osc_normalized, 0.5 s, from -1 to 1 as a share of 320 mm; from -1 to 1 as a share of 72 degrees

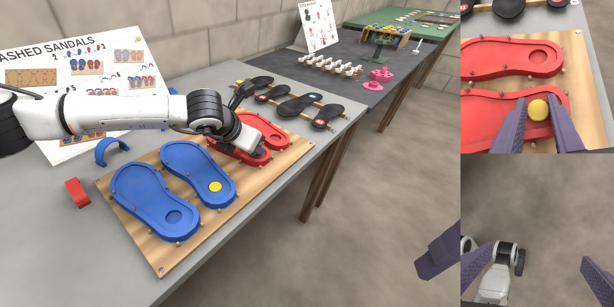R 339 -270 120, 0 0 -100, 0 -100 0, 128. L 617 82 46, 61 -27 -75, -41 -91 0, 30. Base. Camera 151 22 435, 72 20 -66, 26 -96 0

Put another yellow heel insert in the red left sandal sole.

[0.000, 0.000, 0.000, 0.000, 0.000, 0.000, -1.00, 0.000, -0.001, 0.000, 0.000, 0.000, 0.000, 0.29, 0.000, 0.000, 0.000]
